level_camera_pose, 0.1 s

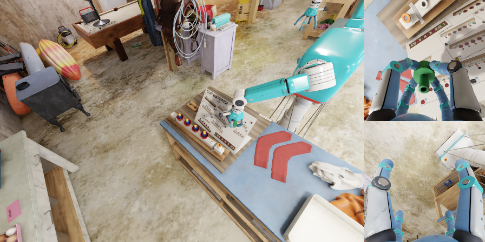R 913 613 1357, -2 100 0, -75 -2 -66, 126, tips 0 -73 123, 72 0 123, 0 72 123, -72 0 123. L 212 763 554, -1 100 2, -79 -2 62, 31, tips 0 22 123, 22 0 123, 0 -23 123, -22 0 123. Base. Camera 1849, -11 78 62, 99 14 0
R728653589498600500425498434126t500500500i500500500m500500500r500500500 L553691389499600502421498562031t500500500i500500500m500500500r500500500 B500500500

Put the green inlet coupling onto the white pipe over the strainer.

L545699381499600501410499544016t500495498i493500497m500507497r507500497
